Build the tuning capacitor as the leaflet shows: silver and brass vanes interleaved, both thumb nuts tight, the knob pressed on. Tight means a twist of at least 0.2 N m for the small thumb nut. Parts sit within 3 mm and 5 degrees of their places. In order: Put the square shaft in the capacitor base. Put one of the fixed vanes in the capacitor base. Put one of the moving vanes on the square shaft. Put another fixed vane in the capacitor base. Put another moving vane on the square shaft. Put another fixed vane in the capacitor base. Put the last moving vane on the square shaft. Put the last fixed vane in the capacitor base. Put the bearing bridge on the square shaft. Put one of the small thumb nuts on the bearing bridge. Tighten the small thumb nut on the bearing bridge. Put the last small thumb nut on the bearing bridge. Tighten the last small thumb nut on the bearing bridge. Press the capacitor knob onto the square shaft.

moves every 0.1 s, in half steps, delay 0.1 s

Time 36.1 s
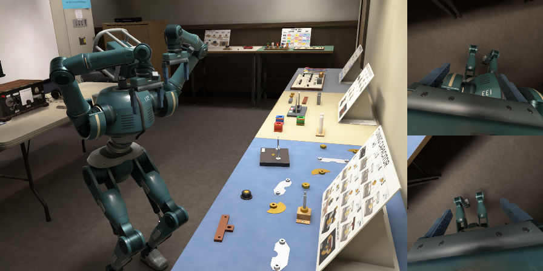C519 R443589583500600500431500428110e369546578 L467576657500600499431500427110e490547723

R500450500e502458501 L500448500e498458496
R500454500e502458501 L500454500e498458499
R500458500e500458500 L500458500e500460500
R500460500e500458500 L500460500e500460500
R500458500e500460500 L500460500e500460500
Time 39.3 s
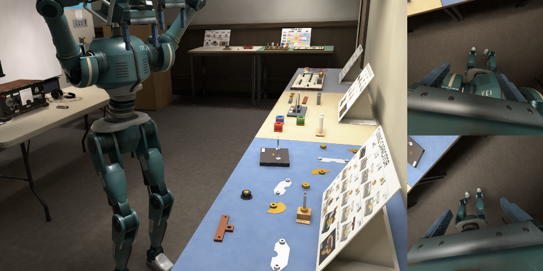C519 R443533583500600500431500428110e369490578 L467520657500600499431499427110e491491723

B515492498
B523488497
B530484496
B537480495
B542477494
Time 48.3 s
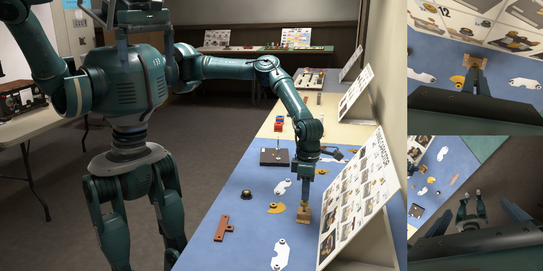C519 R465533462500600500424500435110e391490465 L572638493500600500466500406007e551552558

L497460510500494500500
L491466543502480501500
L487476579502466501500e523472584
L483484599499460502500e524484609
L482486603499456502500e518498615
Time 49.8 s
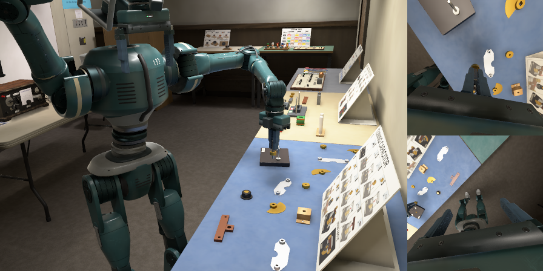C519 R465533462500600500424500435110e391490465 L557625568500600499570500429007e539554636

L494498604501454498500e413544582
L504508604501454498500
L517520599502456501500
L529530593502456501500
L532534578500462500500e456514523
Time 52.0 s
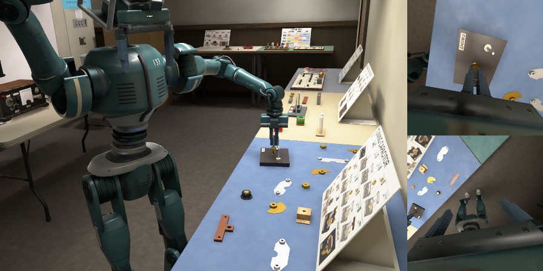C519 R465533462500600500424500435110e391490465 L567641607500600502598500482007e515563655

L500506500
L500506500
L500508500
L501512498
L500514500
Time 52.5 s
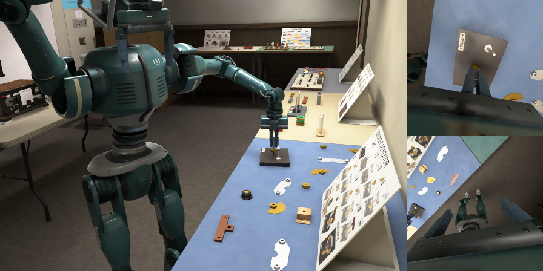C519 R465533462500600500424500435110e391491465 L567643607500600502598501482007e516563654

L500510500e501504498
L501508498e502508497
hold
L501502498
hold
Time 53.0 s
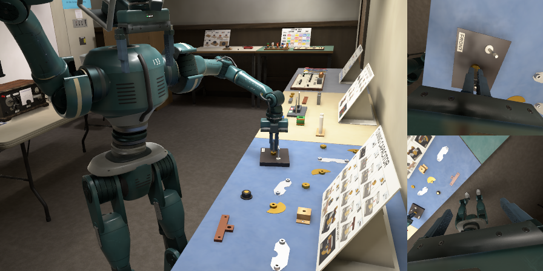C519 R465533463500600500424500435110e391490465 L567646607500600502598501482007e517564654

hold
hold
L500500500500500500515
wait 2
L500500500
L500488500
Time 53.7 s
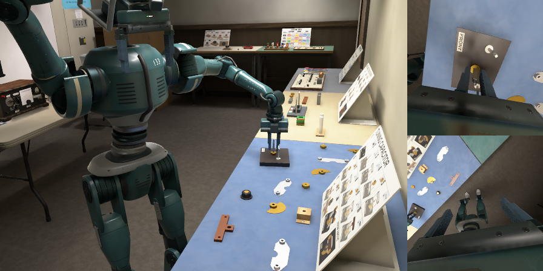C519 R465533462500600500424500435110e391490465 L567646607500600502598501482022e517564654

L500468500498500499500
L500450490498494499513
L499434474497482500500e497504500
L499450447497466500500e522502486
L500492418499448502500
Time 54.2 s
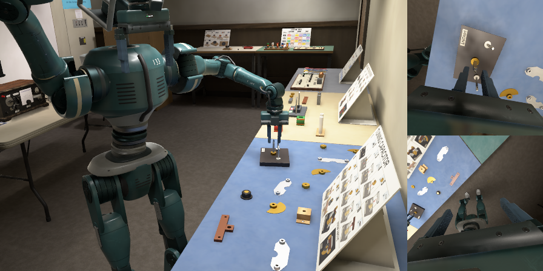C519 R465533462500600500424500435110e391490465 L567634603500600500600500492036e516564654

L500526401500436503500e584468450
L503536398499434502500e595450433
L501540400499434502500e590456420
L498542397499434502500
L500538401500436500500
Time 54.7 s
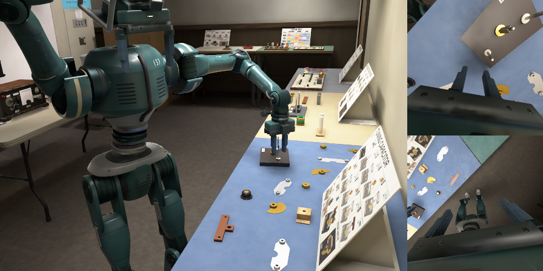C519 R465532463500600500424500435110e391490465 L568642573500600500584500555035e541554634

Re499500502 L500538408500440500500e558500411
L498532424499450502500
L498522444499462502500
L503512462498474499500
L501508478498486499500
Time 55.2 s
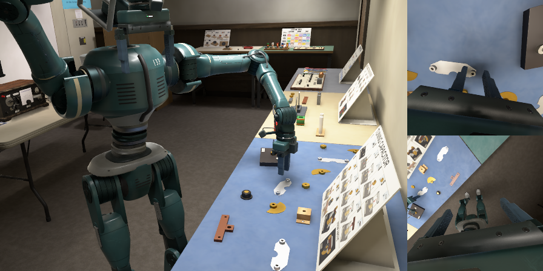C519 R465533462500600500424500435110e391490465 L569650555500600500555500583035e551555615

L500504490500494500500
hold
hold
hold
hold
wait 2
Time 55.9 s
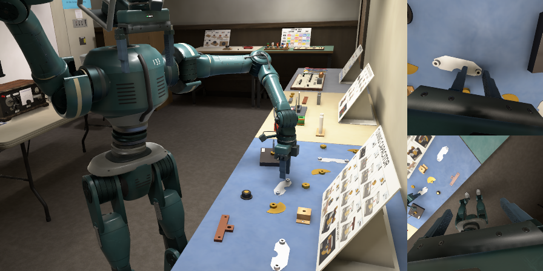C519 R465533462500600500424500435110e391490465 L569650553500600500551500586035e552555614

L510506503
L521514505
L516520505
L509522501
L504522501
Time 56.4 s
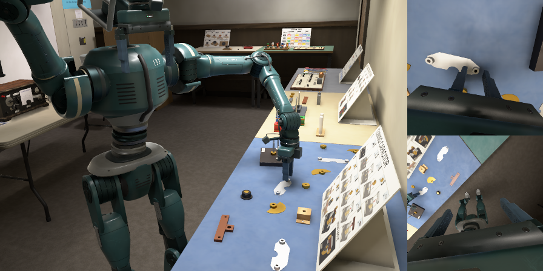C519 R465533462500600500424500435110e391490465 L572654554500600500551500586035e553556612

L502518501
L500510500
hold
hold
L500500500500500500465
hold
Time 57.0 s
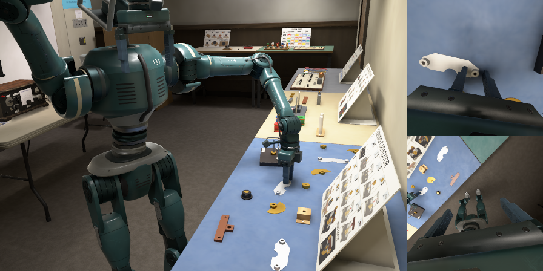C519 R465533462500600500424500435110e391490465 L572657554500600500551500586030e553557611

hold
hold
hold
hold
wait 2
L500496500
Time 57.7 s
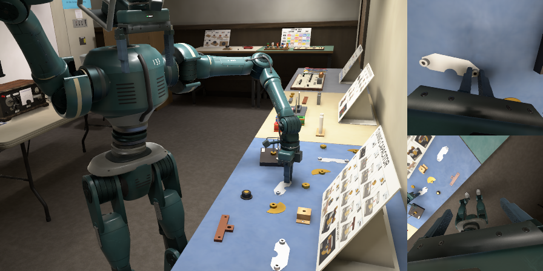C519 R465533462500600500424500435110e391490465 L572657554500600500551500586015e553557611

L500490500
L500476500
L499464504498508499500
L501460516498534499500
L502462528500560500500
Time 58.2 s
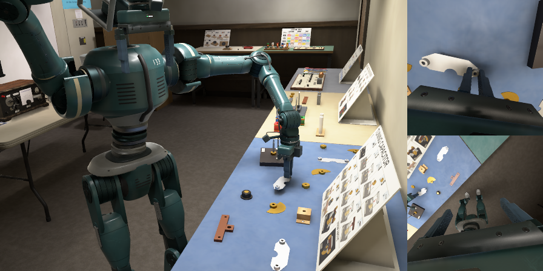C519 R465533462500600500424500435110e391490465 L572650556500600500561500579015e551555616

L504468535500572500500
L505472538500578500500
L503474537501580498500
L503474537500580497500
L502474538500580500500
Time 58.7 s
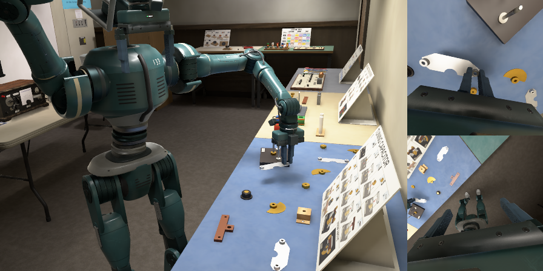C519 R465533462500600500424500435110e391490465 L573642566500600500598500518015e545554628

L503474540500580500500
L503474537500580500500
L503474537501580498500
L503478537501578498500
L503482537500578500500e470504530
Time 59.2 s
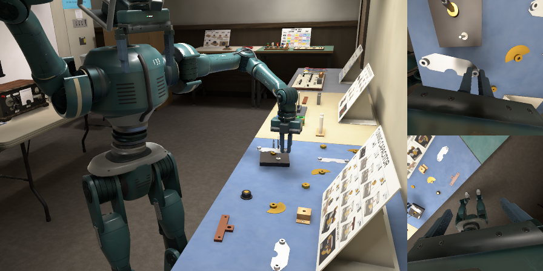C519 R465533462500600500424500435110e391490465 L573634576500600500583500445015e538554637

L503486540500580500500e472508529
L503490540500580500500e473508527
L503496537501580498500
L502502534500578497500
L502504531500568500500
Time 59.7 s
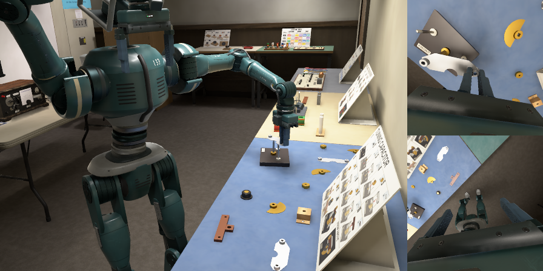C519 R465533462500600500424500435110e391490465 L574632587500600500522500403015e531555644

L502504528500558500500
L502504521501544498500
L502502514501532498500
L501502508500520500500e496504502
L501502506500510500500
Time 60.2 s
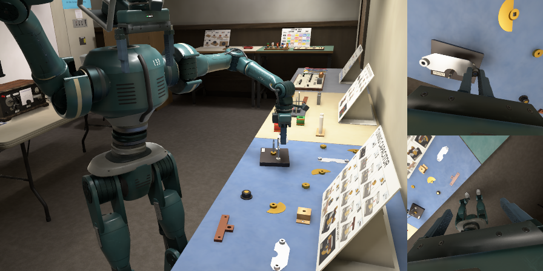C519 R465533462500600500424500435110e391490465 L574633592500600500484500401015e529555647

L500500503500504500500
hold
hold
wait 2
L492502501503500500500
L484506505
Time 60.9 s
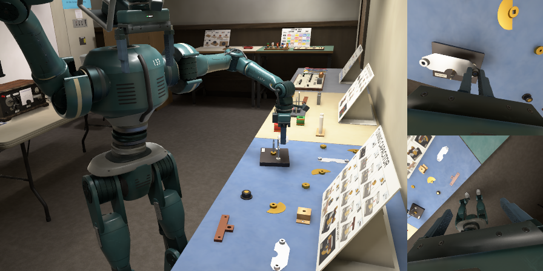C519 R465533462500600500424500435110e391490465 L573633592500600501482501402015e528555647

L481506506503500500500
L482506504
L489506502502500501500
L496506499
L500506500
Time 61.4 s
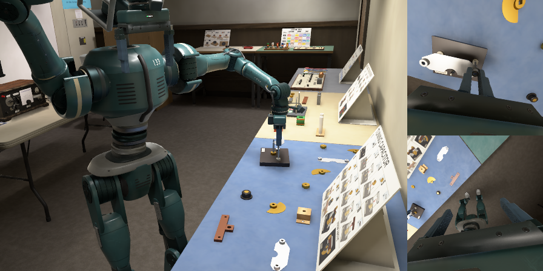C519 R465533462500600500424500435110e391490465 L570635593500600502482502402015e527555648

L500506500
L500506500
L500508500
L500512500
L500516500
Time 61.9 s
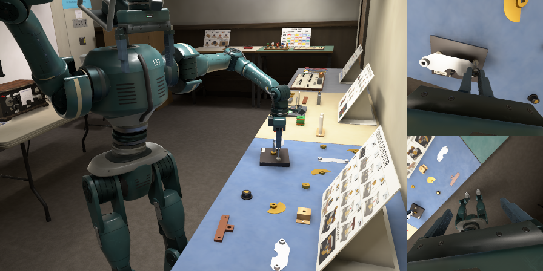C519 R465533462500600500424500435110e391490465 L570638593500600502482502402015e528555647

L500522500
L500526500
L500530500
L500532500
L500530500
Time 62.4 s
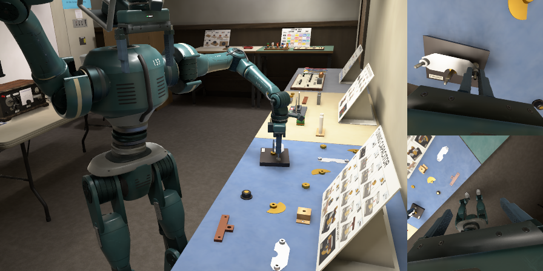C519 R465533462500600500424500435110e391490465 L570646593500600502482502402015e531554645

L499526502
L500518500
L500512500
L500506500
L500504500
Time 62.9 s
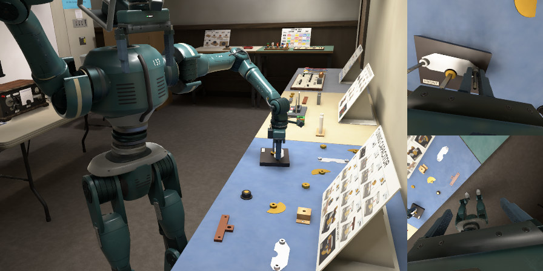C519 R465533462500600500424500435110e391490465 L570650594500600502482502402015e533554643

hold
hold
L500502500500500500515
hold
hold
L499502502
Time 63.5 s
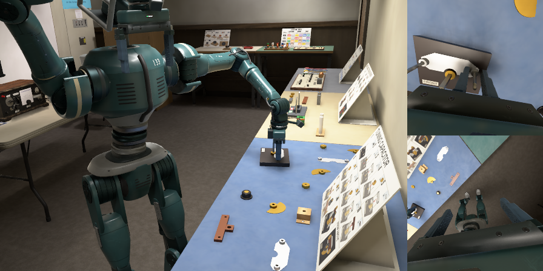C519 R465533462500600500424500435110e391490465 L570650593500600502482502402030e533554643

L499492502
L499474502
L501450498497500500500
L505428496e470508525
L522438484497492500514e494508505
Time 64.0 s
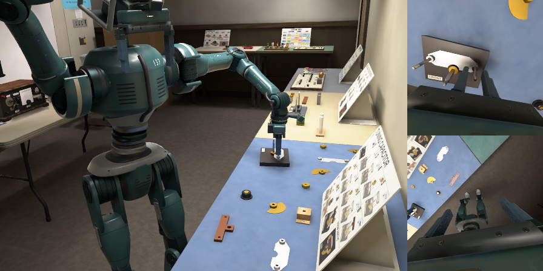C519 R465532463500600500424500435110e391490465 L571638593500600501483501401030e528555647

L547480463497482500500
L568516448500476500500
L574532443500472500500
L573534444500472500500
L572536446500472500500
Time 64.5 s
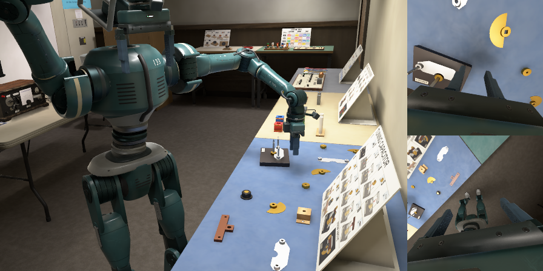C519 R465533462500600500424500435110e391490465 L589643579499600500507500400044e543554631

L568534448500474500500
L561532453500478500500
L550526462498482499500
L536518471498486499500
L523510482498492499500
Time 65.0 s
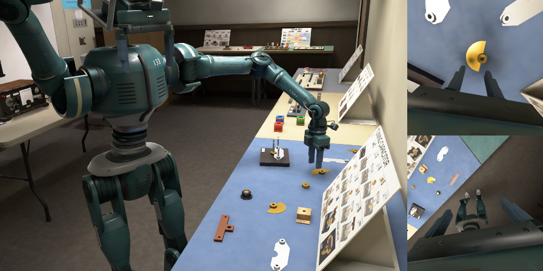C519 R465533462500600500424500435110e391490465 L603650569499600500525500403044e553557610

L514508491501496498500
L508504496
L501502498500498500500
L500500500
hold
